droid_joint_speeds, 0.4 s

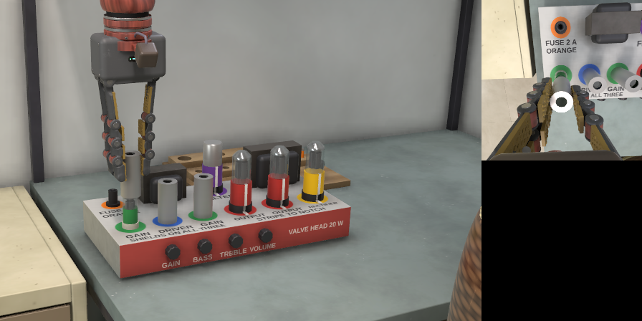R joints -32 31 23 81 0 46 32, 582 343 154, -1 0 -100, -1 -100 0, 26. Torso joints 294. Base. Camera -405 690 505, 84 -44 -32, -46 -89 3

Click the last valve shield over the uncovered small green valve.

[0.00, 0.07, 0.06, -0.01, 0.00, -0.15, 0.00, 0.87, 0.000, 0.000, 0.000, 0.000]
